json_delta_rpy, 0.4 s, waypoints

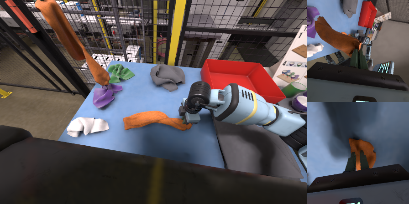R 437 -114 15, 0 0 -100, -98 -18 0, 13. L 526 374 439, 0 -83 -56, 0 -56 83, 3. Base. Head 8 54. Camera 186 11 500, 57 9 -81, 15 -99 0

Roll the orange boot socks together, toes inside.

{"right": {"position": {"x": -0.1, "y": -0.1, "z": -1.1}, "rotation": {"roll": 0.0, "pitch": 0.1, "yaw": 0.1}, "grip": 0.08}, "left": {"position": {"x": 0.1, "y": -0.1, "z": 0.2}, "grip": 0.00}, "base": {"forward": 0.1, "left": 0.0, "turn_left": 0.0}, "head": {"pan": -0.1, "tilt": 0.0}}
